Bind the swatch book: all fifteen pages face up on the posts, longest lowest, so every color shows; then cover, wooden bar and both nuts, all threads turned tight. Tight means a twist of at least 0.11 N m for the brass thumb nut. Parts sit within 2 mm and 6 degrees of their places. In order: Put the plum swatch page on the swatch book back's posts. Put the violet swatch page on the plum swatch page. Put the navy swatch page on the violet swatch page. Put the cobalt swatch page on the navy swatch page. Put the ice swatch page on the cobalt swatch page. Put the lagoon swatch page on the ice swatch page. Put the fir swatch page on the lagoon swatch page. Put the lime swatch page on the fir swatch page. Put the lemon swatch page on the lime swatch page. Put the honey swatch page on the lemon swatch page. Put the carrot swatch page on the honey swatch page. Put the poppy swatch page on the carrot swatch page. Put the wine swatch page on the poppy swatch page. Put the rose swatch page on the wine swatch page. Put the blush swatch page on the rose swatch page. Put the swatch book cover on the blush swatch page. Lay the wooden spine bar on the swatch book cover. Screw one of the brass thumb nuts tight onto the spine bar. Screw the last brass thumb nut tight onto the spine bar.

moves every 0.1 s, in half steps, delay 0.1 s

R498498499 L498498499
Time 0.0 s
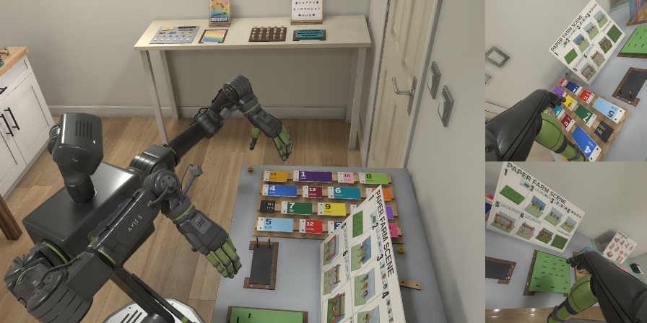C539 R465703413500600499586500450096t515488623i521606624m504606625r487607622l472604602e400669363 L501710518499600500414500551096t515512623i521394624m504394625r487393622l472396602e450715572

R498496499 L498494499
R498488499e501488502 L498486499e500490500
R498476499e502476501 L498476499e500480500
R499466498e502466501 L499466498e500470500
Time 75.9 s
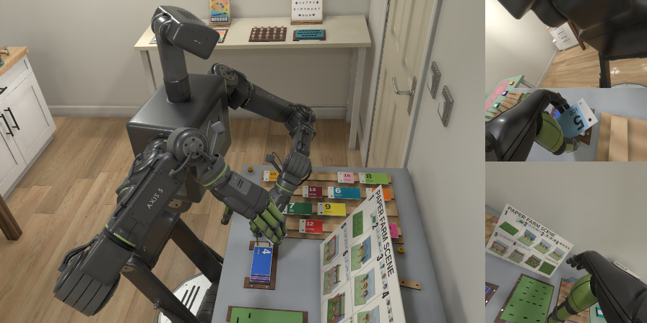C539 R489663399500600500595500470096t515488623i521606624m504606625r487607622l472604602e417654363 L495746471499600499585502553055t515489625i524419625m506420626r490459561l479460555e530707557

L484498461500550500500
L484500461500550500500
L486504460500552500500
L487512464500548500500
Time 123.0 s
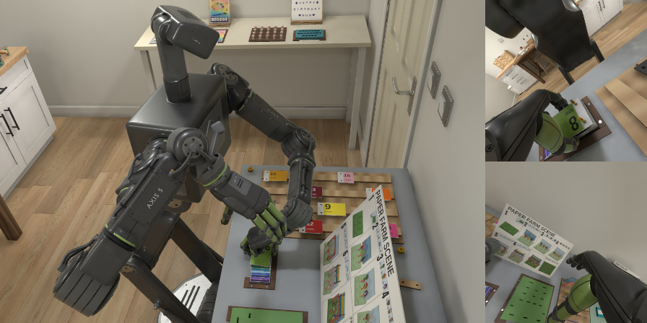C539 R489663399500600500595500470096t515488623i521606624m504606625r487607622l472604602e417654363 L490761462497600501599503486054t515488624i524420625m507419625r490459560l478459554e526710527

Lt500505500i500493500m500494500r500500502l500500502
L499492502i500495500
L499486502t501501500i500498500m499499500
L499478502r500500502l500500502
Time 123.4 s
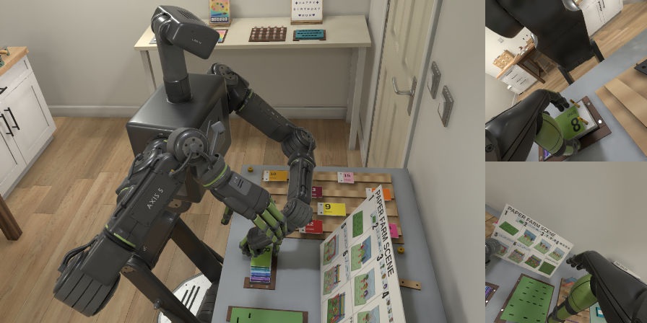C539 R489663399500600500595500470096t515488623i521606624m504606625r487607622l472604602e417654363 L490761462498600501599503486066t514494624i524413625m507413625r490459561l478460556e526710527

L499464502r500500502
L501450504500498500500r500500502l500500502
L509444510500492500500r500500502e522476512
L520448519500484500500
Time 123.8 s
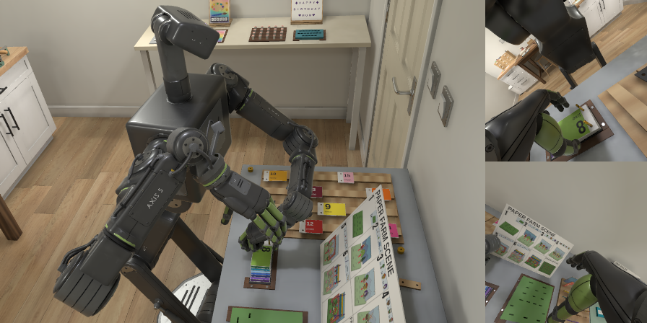C539 R489663399500600500595500470096t515488623i521606624m504606625r487607622l472604602e417654363 L491754462498600501599503487066t515494624i524413625m506413625r490459564l478460558e527708527

L537462531498472501500l501501501
L550478541500462500500r500501501
L561490548500454500500
L566496551500448500500r500501501
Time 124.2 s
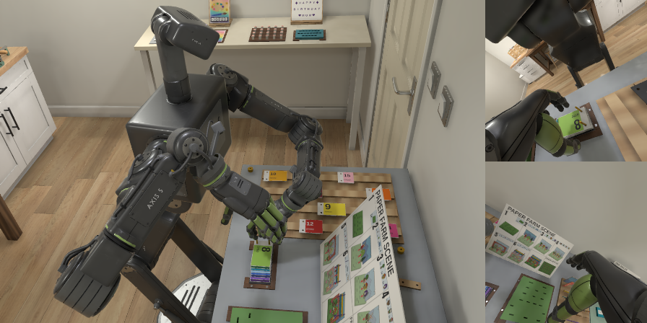C539 R489663399500600500595500470096t515488623i521606624m504606625r487607622l472604602e417654363 L498746468498600501600502507066t515494624i524413625m506413625r490459565l479460559e532705539

L569498554500446500500
L569498554499448498500
L568500552499448498500
L568500552500446500500
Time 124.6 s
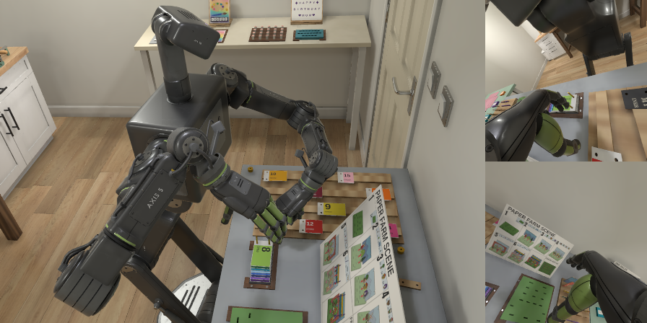C539 R489663399500600500595500470096t515488623i521606624m504606625r487607622l472604602e417654363 L513745479498600500590502544066t515494624i524413625m506413625r490460566l479461559e531703560

L569498554500448500500
L567498555499448498500
L569500554499448498500
L568504552499448498500
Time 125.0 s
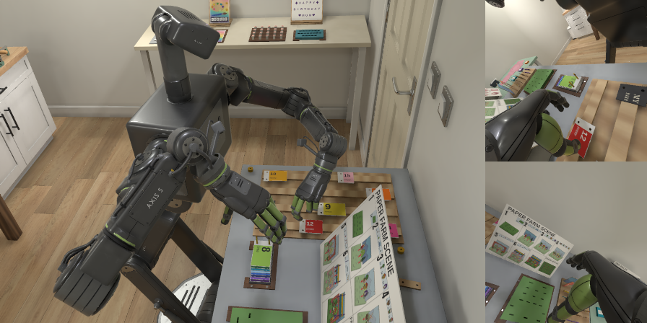C539 R489663399500600500595500470096t515488623i521606624m504606625r487607622l472604602e417655363 L529745490498600499565502576066t515494624i524413625m506413625r490460566l479461559e527700578

L566516551499448498500
L563530550500450500500
L555542542500458500500e478494532
L541548531499470498500
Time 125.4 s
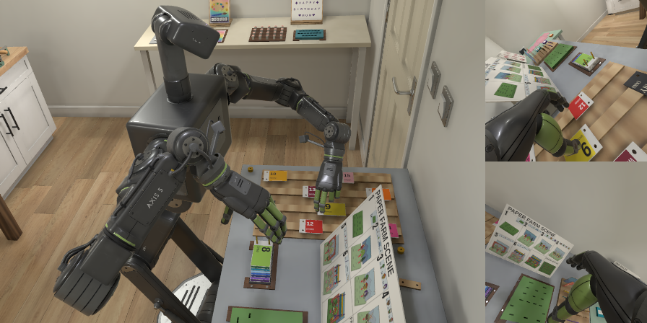C539 R489663399500600500595500470096t515488623i521606624m504606625r487607622l472604602e417655363 L542748499499600498535502594066t515494624i524413625m506413625r490460566l479461559e520698590

L525540521499480498500
L510526512500490500500
hold
L498502501
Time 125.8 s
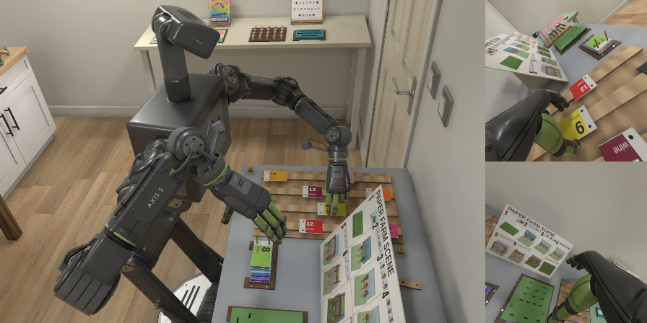C539 R489663399500600500595500470096t515488623i521606624m504606625r487607622l472604602e417654363 L550758506499600498514502599066t515494624i524413625m506413625r490460566l479461559e518698592

L498498501499500498500
hold
hold
hold
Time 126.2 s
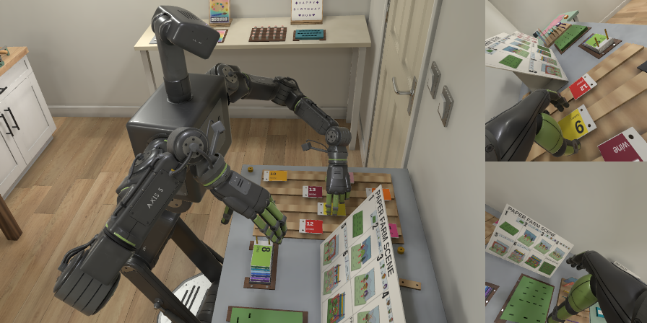C539 R489663399500600500595500470096t515488623i521606624m504606625r487607622l472604602e417654363 L550758505500600498514502599066t515494624i524413625m506413625r490460566l479461559e518699592

L499510502
L499520502500498500500
L497524503
L498518501
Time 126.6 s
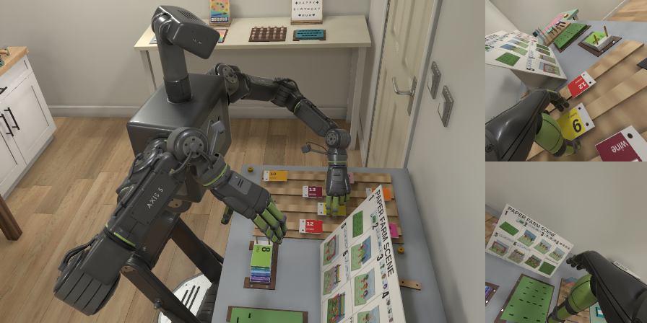C539 R489663399500600500595500470096t515488623i521606624m504606625r487607622l472604602e417655363 L550761506500600498513502599066t515494624i524413625m506413625r490460566l479461559e517699592

L498512501
L498506501
hold
hold
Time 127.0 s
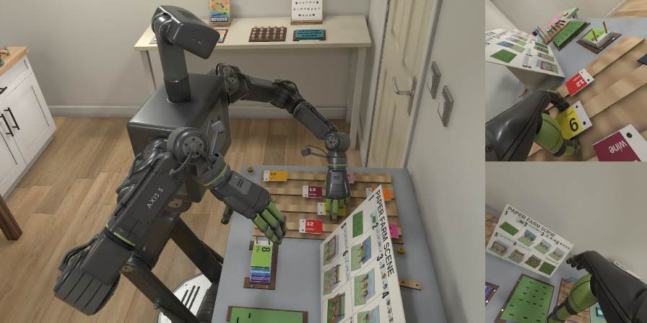C539 R489663399500600500595500470096t515488623i521606624m504606625r487607622l472604602e417654363 L550764506500600498513502599066t515494624i524413625m506413625r490460566l479461559e517701592

hold
hold
hold
L499500502
L498502501
L498498501
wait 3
L499498502
hold
Lt499495500i500504500m500504500
Lt500494500i500505500m500505500
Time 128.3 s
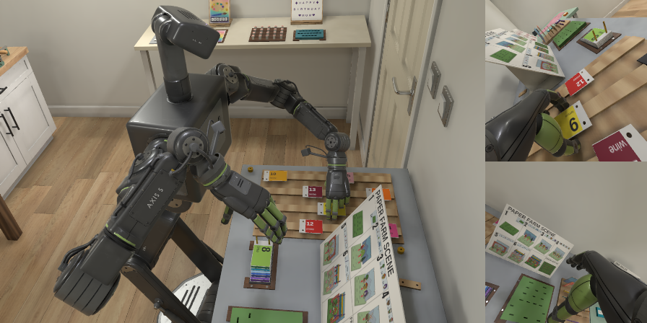C539 R489663399500600500595500470096t515488623i521606624m504606625r487607622l472604602e417654363 L550764506500600498513502599066t515494624i524413625m506413625r490460566l479461559e517701592

Lt500494500i500505500m500505500
Lt500499500i500501500m501500500
Lt500495500i500502500m500502500r500500499l500500499
Lr500500497l500500498
Lt500494500i500503500l500500497
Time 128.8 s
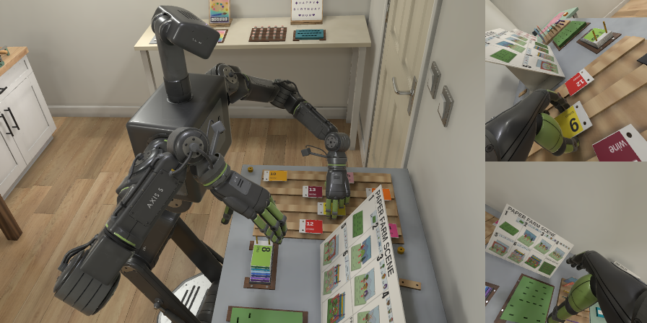C539 R489663399500600500595500470096t515488623i521606624m504606625r487607622l472604602e417654363 L550764506500600498513502599056t515489624i524418625m506418625r490460566l479461559e517701592

L498492501m500503499r500500497
L498484501r500500497l501499498
L493464496500504500500i499503500l500499498
L484446490500510500500r500499498
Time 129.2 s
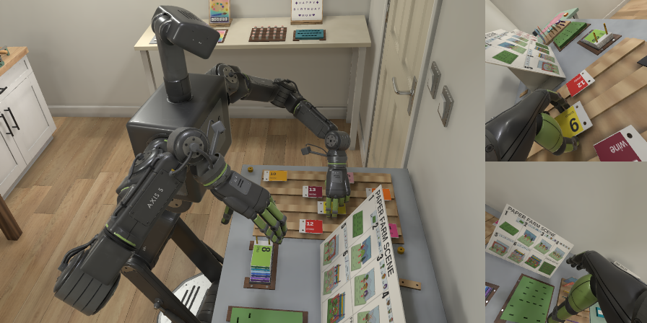C539 R489663399500600500595500470096t515488623i521606624m504606625r487607622l472604602e417654363 L550762506500600498513502599055t515488624i524418625m506418625r490460562l479460556e517700592

L470436478500522500500
L457436467500532500500
L445448456500540500500
L436466448500548500500
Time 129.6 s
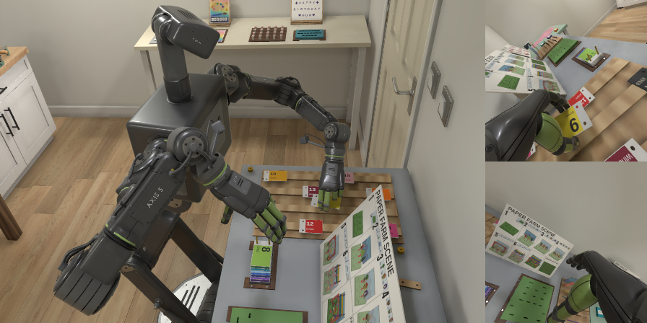C539 R489663399500600500595500470096t515488623i521606624m504606625r487607622l472604602e417654363 L543749500500600498532502595055t515488624i523419625m506418625r490459560l478459555e520697590

L431482446500552500500
L432492448500550500500
L429498446501550502500
L429498446501552502500
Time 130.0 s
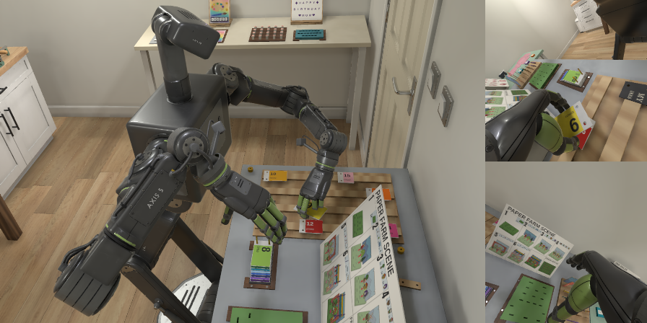C539 R489663399500600500595500470096t515488623i521606624m504606625r487607622l472604602e417654363 L528746488499600499565502576055t515488624i523419625m506418625r490459560l478459555e526700579

L429498446500552500500
L431498446500552500500
L431498446500552500500
L431498446500550500500
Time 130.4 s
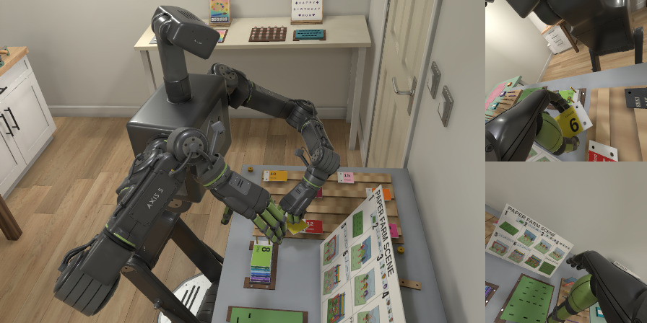C539 R489663399500600500595500470096t515488623i521606624m504606625r487607622l472604602e417654363 L513746476498600499589502545055t515488624i523419625m506418625r490459560l478459555e531704560

L430502448500550500500e505500400
L430506448500552500500
L437512452500548500500
L445516458500540500500
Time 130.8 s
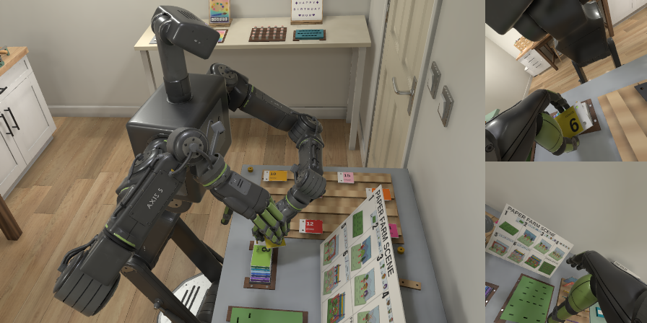C539 R489663399500600500595500470096t515488623i521606624m504606625r487607622l472604602e417654363 L498747464498600500600501508055t515488624i523419625m506418625r490459560l478459555e532705538

L460514471500528500500
L474510483498518501500
L488506493498510501500
L494500500
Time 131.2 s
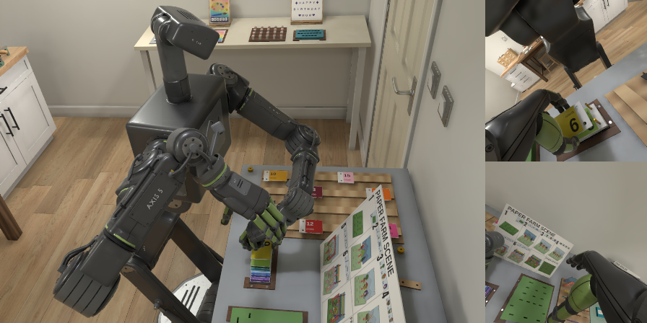C539 R489663399500600500595500470096t515488623i521606624m504606625r487607622l472604602e417654363 L491750458498600500599502488055t515488624i523419625m506418625r490459560l478459555e528706525

hold
hold
hold
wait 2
L500502515502500499500
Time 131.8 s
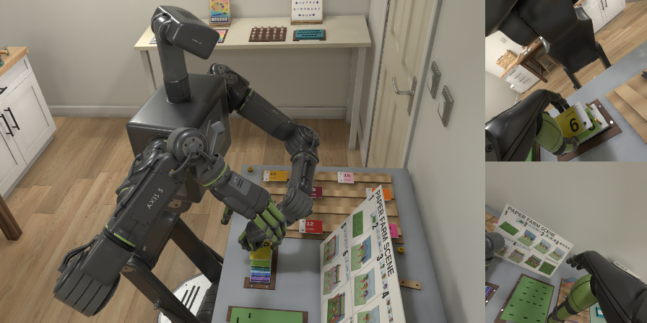C539 R489663399500600500595500470096t515488623i521606624m504606625r487607622l472604602e417654363 L490750458498600500599502487055t515488624i523419625m506418625r490459560l478459555e528706524

L502506527504500501500
L502506527504502501500
L500504519
L499506511
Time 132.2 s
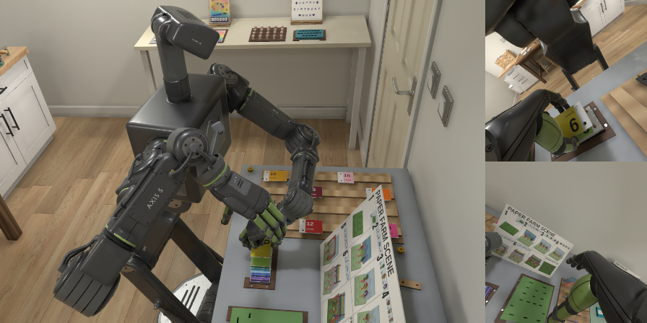C539 R489663399500600500595500470096t515488623i521606624m504606625r487607622l472604602e417654363 L491751462498600502599502487055t515488624i523419625m506418625r490459560l478459555e528706526

L499506504
L501504502
L499502504
L499502502
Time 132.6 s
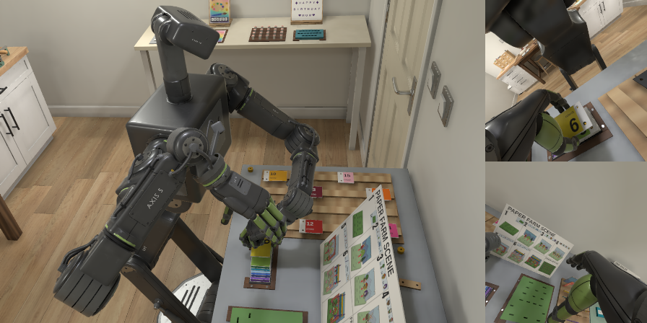C539 R489663399500600500595500470096t515488623i521606624m504606625r487607622l472604602e417654363 L491752463498600503599502487055t515488624i523419625m506418625r490459560l478459555e528707527

Lt499494500i501502500m500502501
hold
hold
L499500502
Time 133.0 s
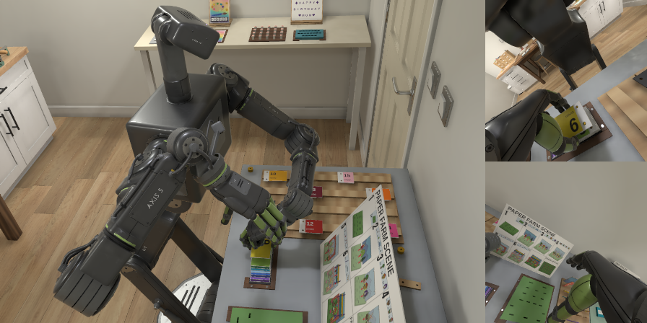C539 R489663399500600500595500470096t515488623i521606624m504606625r487607622l472604602e417654363 L491753463498600503599502487055t514488624i524418625m506418626r490459560l478459555e528707527

hold
L499502502
L499504502
hold
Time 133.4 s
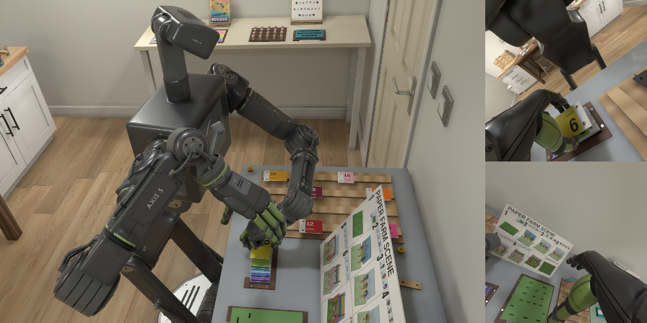C539 R489663399500600500595500470096t515488623i521606624m504606625r487607622l472604602e417654363 L491753463498600503599502487055t514488625i524418626m506418626r490459560l478459555e528707527

Lt501495500i499503500m500503499
hold
hold
L499494502
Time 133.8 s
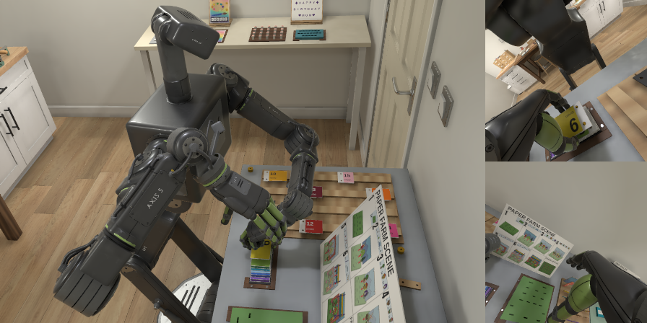C539 R489663399500600500595500470096t515488623i521606624m504606625r487607622l472604602e417654363 L491754463498600503599502487055t514488625i524419626m506418626r490459560l478459555e528708527

L499492502
L501488502
L501486502
L499484502
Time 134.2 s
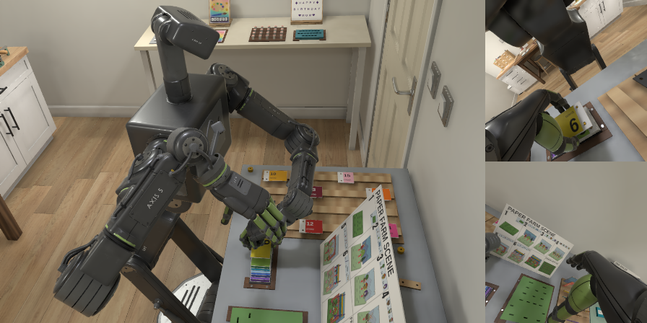C539 R489663399500600500595500470096t515488623i521606624m504606625r487607622l472604602e417654363 L491753463498600503599502487055t515488625i524419626m506418626r490459560l478459555e528707527

L499486502
L499492502
hold
hold
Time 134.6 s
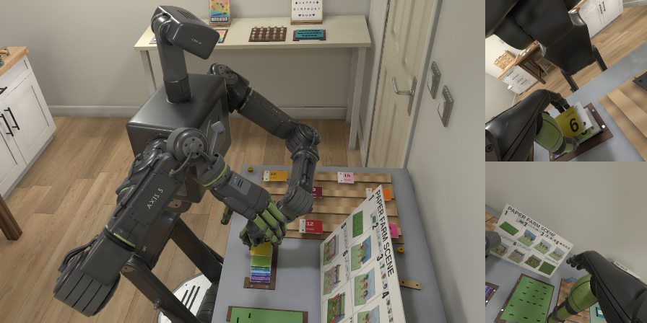C539 R489663399500600500595500470096t515488623i521606624m504606625r487607622l472604602e417654363 L491750463498600503599502487055t515488625i524419626m506418626r490459560l478459555e529706527

L498498499
L498496492
L498496486498498501500
L497496484496498499500
L496496487
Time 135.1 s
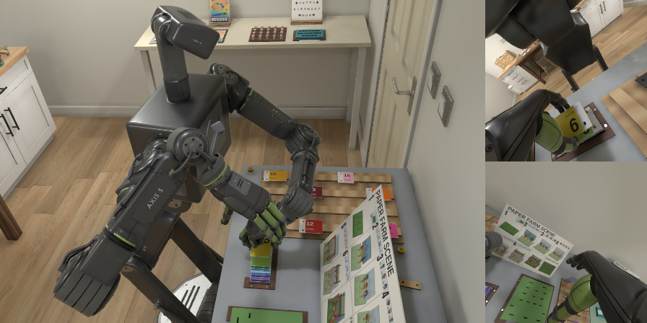C539 R489663399500600500595500470096t515488623i521606624m504606625r487607622l472604602e417654363 L491750461498600502599502487055t515488625i524419626m506418626r490459560l478459555e528706526

L497496490498500499500
hold
L498498501
hold
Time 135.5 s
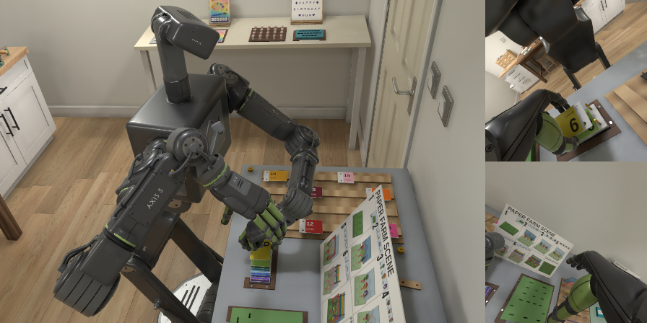C539 R489663399500600500595500470096t515488623i521606624m504606625r487607622l472604602e417654363 L490750458499600500599501488055t515488625i524419626m506418626r490459560l478459555e528706524

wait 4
L500500515498500501500
L502504527
L502506527
L501506518
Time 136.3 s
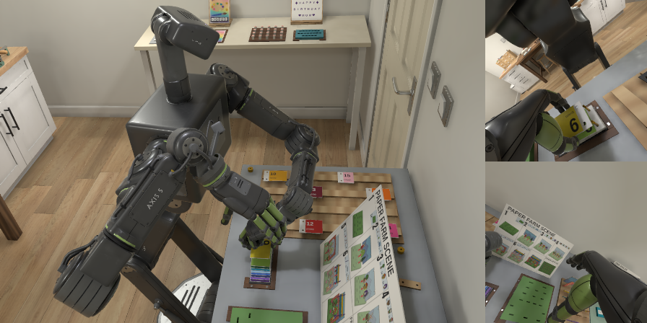C539 R489663399500600500595500470096t515488623i521606624m504606625r487607622l472604602e417654363 L491750460498600500599502488055t515488625i524419626m506418626r490459560l478459555e528707527

L501506510
L499506504
L499504502
L499502504
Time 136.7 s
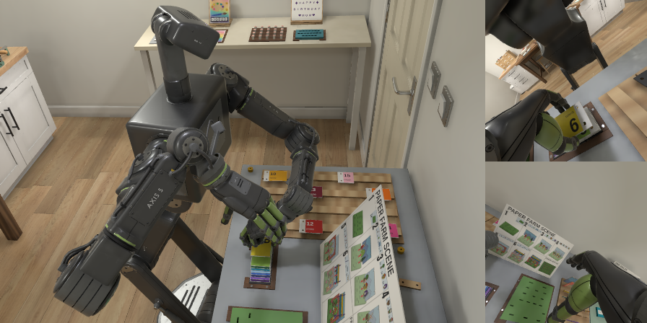C539 R489663399500600500595500470096t515488623i521606624m504606625r487607622l472604602e417654363 L491752463498600500599502487055t515488625i524419626m506418626r490459560l478459555e528707529

L501500502
L500500500
L498500501
L497500503t502494500
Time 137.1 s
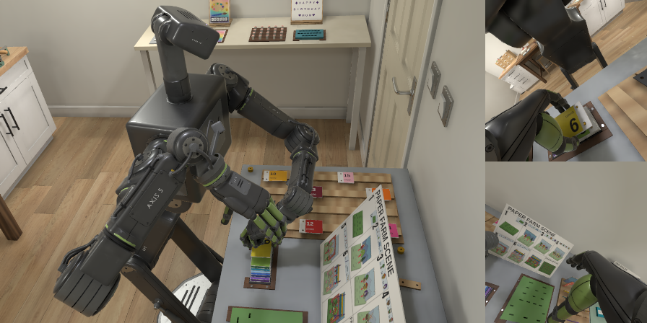C539 R489663399500600500595500470096t515488623i521606624m504606625r487607622l472604602e417654363 L491753463498600500599502488055t515488625i524419626m506418626r490459560l478459555e528708529

hold
L499500504
L501502502
L499504502
